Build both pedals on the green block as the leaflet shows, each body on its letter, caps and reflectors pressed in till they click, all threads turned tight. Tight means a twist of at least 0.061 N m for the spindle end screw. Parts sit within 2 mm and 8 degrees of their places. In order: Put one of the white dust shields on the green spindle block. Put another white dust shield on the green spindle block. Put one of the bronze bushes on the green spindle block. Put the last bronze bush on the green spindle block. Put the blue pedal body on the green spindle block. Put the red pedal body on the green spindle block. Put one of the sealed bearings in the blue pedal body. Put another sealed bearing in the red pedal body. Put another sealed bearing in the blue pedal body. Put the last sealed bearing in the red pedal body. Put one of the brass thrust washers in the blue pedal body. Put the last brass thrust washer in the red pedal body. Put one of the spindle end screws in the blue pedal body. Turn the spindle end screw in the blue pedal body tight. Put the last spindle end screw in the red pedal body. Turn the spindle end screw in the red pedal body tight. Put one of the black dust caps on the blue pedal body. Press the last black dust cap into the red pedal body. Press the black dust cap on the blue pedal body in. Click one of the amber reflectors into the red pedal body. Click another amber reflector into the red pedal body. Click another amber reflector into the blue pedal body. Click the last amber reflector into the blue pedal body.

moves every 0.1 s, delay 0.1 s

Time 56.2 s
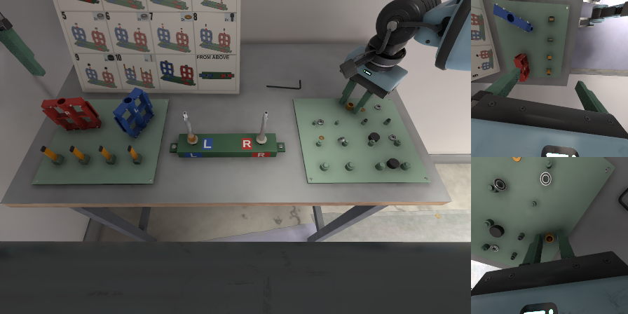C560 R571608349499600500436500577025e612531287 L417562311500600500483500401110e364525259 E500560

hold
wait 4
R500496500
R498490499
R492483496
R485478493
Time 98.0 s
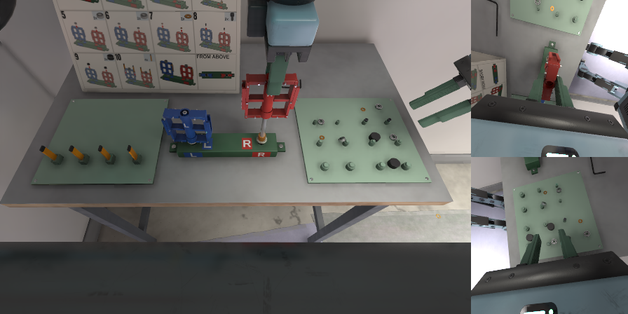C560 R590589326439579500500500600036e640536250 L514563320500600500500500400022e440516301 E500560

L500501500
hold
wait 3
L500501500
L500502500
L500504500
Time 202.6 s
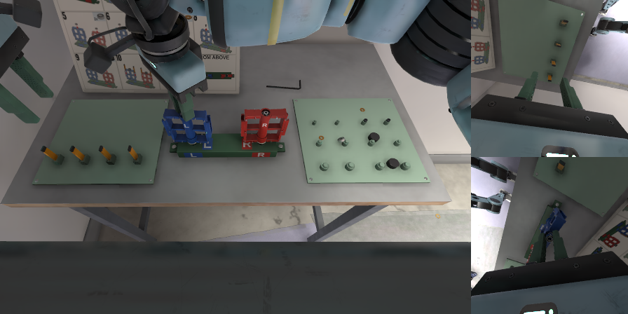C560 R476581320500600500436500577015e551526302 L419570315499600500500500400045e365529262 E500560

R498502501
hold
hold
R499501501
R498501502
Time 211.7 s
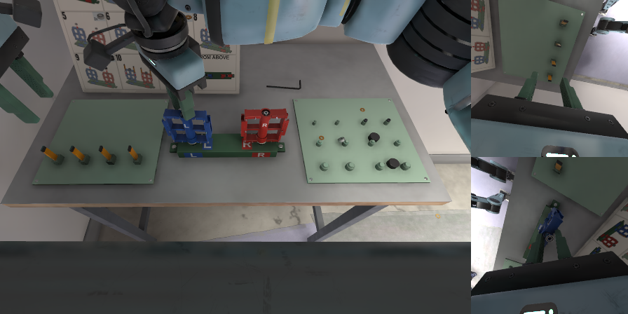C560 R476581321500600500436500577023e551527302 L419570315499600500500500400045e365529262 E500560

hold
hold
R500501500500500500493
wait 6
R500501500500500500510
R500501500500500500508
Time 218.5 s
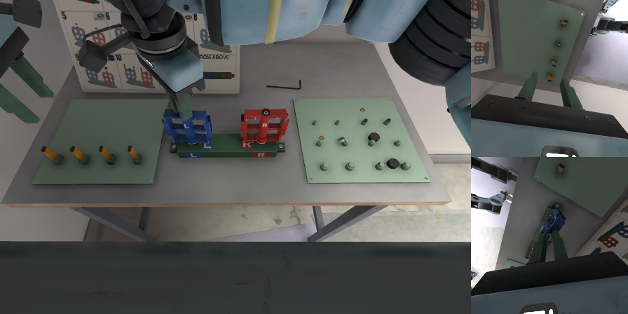C560 R475580319500600500436500577015e551526302 L419570315499600500500500400045e365529262 E500560

R502501501
R499501499
R499501500
R501501502
R500501501
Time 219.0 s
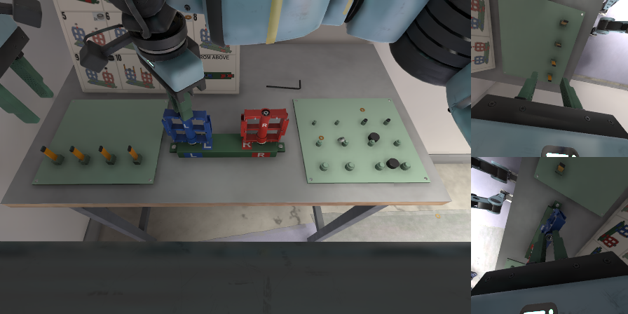C560 R476580320500600500436500577015e551526302 L419570315499600500500500400045e365529262 E500560

R498501499
R499501500
R501501502
R500501501
R498501499
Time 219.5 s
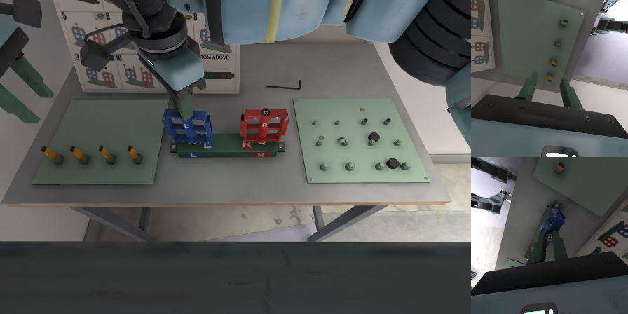C560 R476580320500600500436500577015e551526302 L419570315499600500500500400045e365529262 E500560

R499501500
R501501502
R500500501
R498500500
R500500501
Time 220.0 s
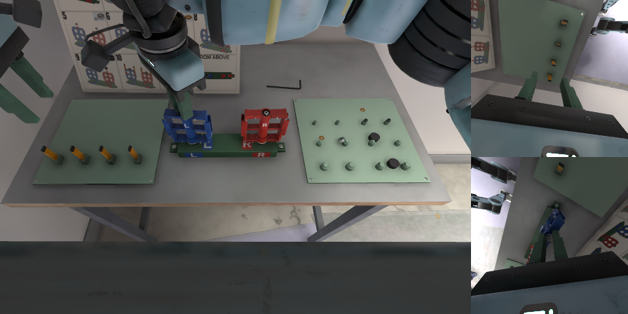C560 R476580320500600500436500577015e551526302 L419570315499600500500500400045e365529262 E500560

R501500502
hold
R501501500
hold
hold
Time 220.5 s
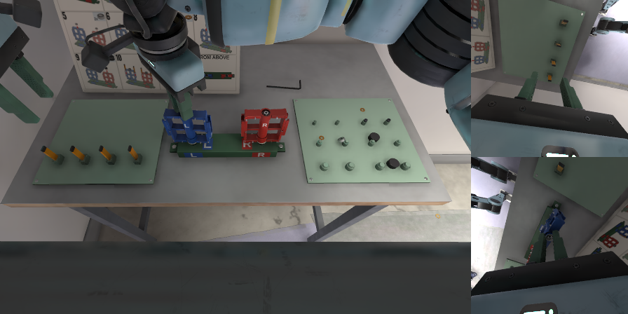C560 R476581320500600500436500577015e551527302 L419570315499600500500500400045e365529262 E500560

hold
R500500500500500500510
R500500500500500500508
hold
hold
hold
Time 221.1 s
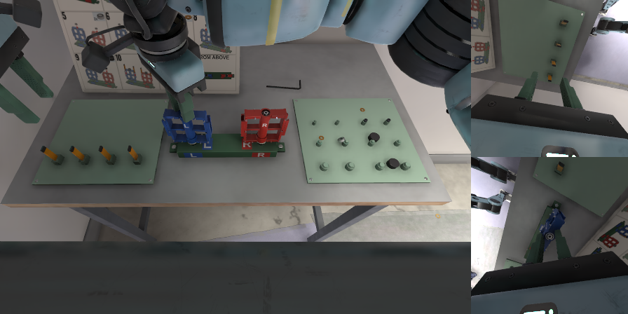C560 R476581320500600500436500577023e551527302 L419570315499600500500500400045e365529262 E500560

hold
R501496500
R503491500500502500505
R512489501500505500500
R523490501500509500500
R535494501500515500500
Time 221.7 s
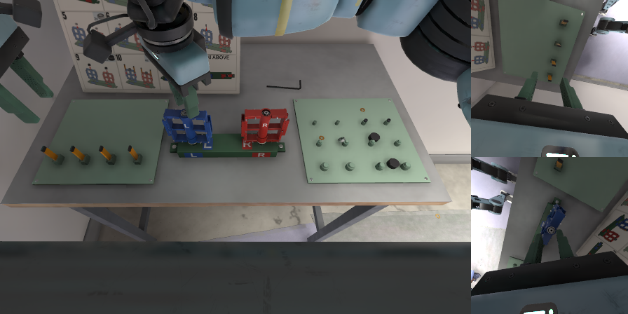C560 R479577320500600500440500580028e553525302 L419570315500600500500500400045e365529262 E500560

R544498502500519500500
R549500503499521500500
R551501503499521500500
R551502502500521500500
R550502502500521499500e545498490
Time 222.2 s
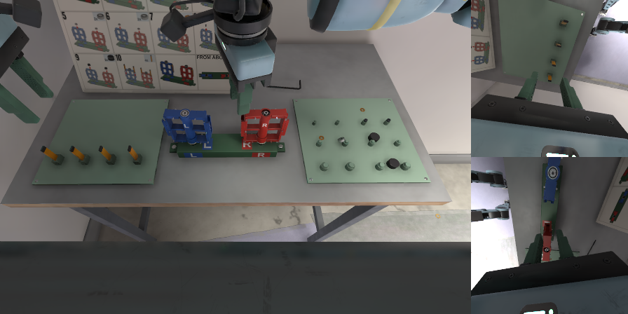C560 R504576321499600500472500596028e576524301 L419570315500600500500500400045e365529262 E500560

R550501502499522499500e543497485
R549502503499522500500e542500484
R548507503500521500500e540504483
R546512502500521499500e537507482
R542520502500521499500e532511483
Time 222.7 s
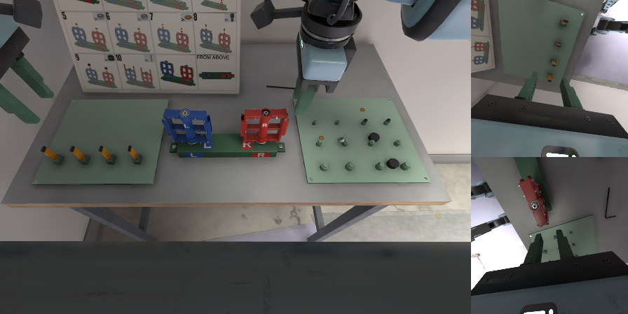C560 R531579323500600500513500599028e600524293 L419570315500600500500500400045e365529262 E500560

R539528502499521500500e529513483
R537532502500521500500
R536534502500521500500
R534534501500520500500
R529530501500518500500
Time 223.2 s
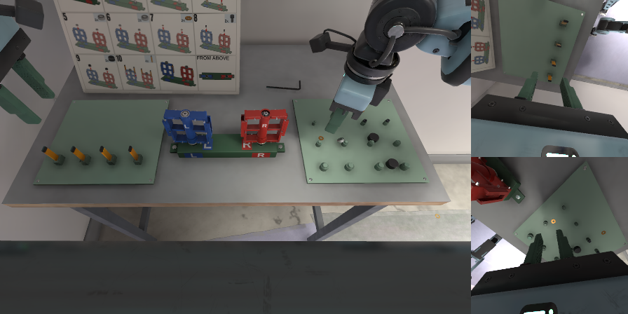C560 R552595324500600500550501586028e616532284 L419571315499600500500500400045e365529262 E500560

R520524501500512500500
R512518501500507500500
R506511501
R502506500
R500502500
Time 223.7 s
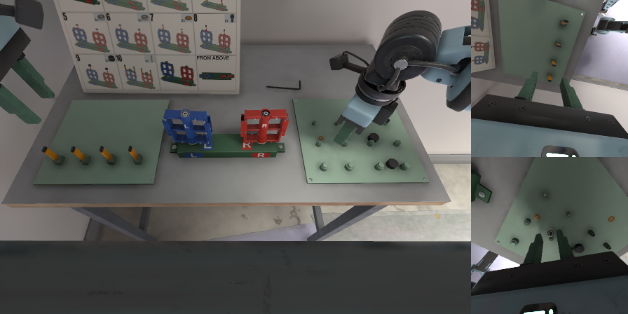C560 R560605324500600500564501577028e622538279 L419571315499600500500500400045e365529262 E500560

hold
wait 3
R500500501500504500497
R500501502500507499500
R500503502500507499500
R500504502500505500500
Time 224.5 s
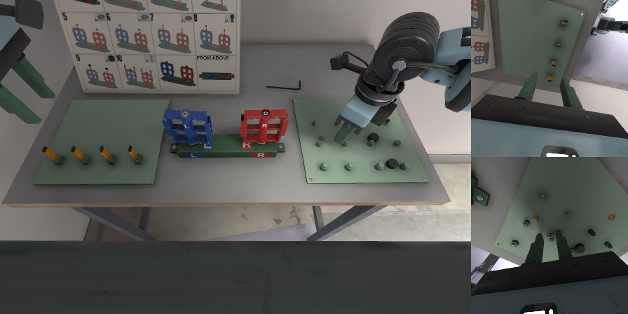C560 R560606324500600500568500574025e621538280 L419571315499600500500500400045e365529262 E500560

R500505501500503500500
R500506500
R500507500
R500506500
R500505500
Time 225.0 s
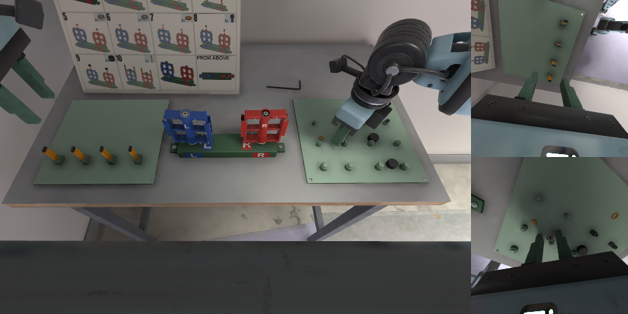C560 R560609325500600500571500570025e621540280 L419571315499600500500500400045e365529262 E500560

R500503500
hold
hold
R500500500500501500487
hold
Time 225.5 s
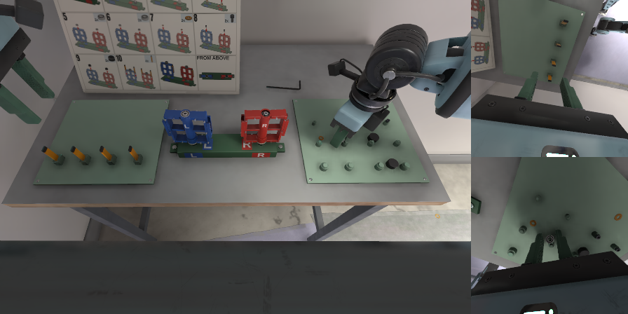C560 R560610325501600500571500570025e621540280 L419571315499600500500500400045e365529262 E500560

hold
hold
hold
R500500500501500500496
hold
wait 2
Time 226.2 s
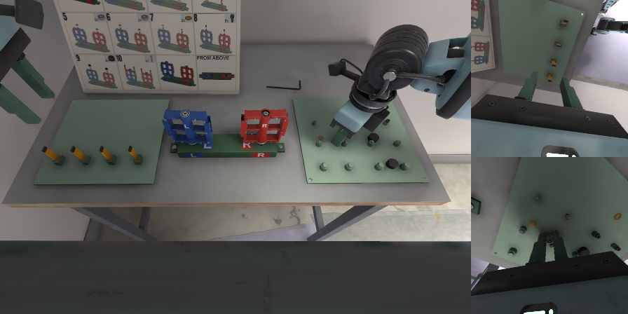C560 R560610325501600500572499570015e621540280 L419571315499600500500500400045e365529262 E500560

R499500501
R498500502
R497500503
R497500504
R497500504
R497500503
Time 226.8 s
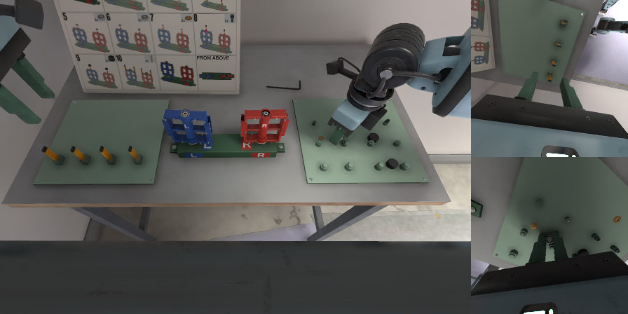C560 R559610326501600500572499570015e620541281 L419571315499600500500500400045e365529262 E500560

hold
hold
hold
R501500500500500500510
hold
R500500500
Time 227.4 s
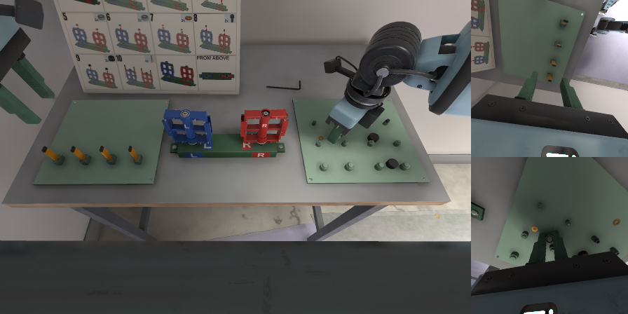C560 R558610327501600500572499570020e619541282 L419571315499600500500500400045e365529262 E500560

hold
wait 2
R500500499
R501500499
R502500499
R501501499
